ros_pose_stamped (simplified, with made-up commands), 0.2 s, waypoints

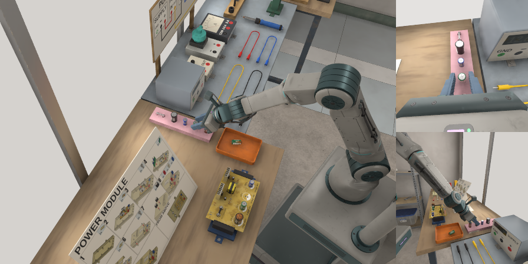R 612 199 52, 64 21 -74, 31 -95 0, 31. Camera 115 844 1140, 35 -46 -82, -76 -65 5
pose: {position: {x: 0.6119, y: 0.1991, z: 0.0519}, orientation: {x: -0.922, y: -0.149, z: -0.354, w: 0.058}}
gripper: {position: 0.0305}

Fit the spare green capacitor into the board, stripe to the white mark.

pose: {position: {x: 0.6148, y: 0.1999, z: 0.0488}, orientation: {x: -0.921, y: -0.148, z: -0.355, w: 0.058}}
